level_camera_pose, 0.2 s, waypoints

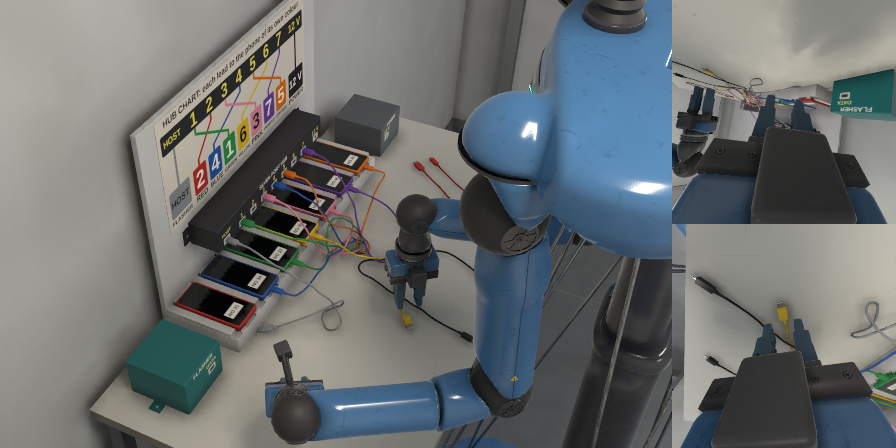R 154 1255 1197, 0 100 0, -98 0 -22, 28. L -64 1213 946, -6 65 76, -100 0 -7, 26. Base. Camera 2106, 1 66 75, 100 -1 0
R539814549500600500402500478028 L484803486494565576400500493026 B500500500

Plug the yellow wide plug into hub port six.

R539815548500600499404500473028
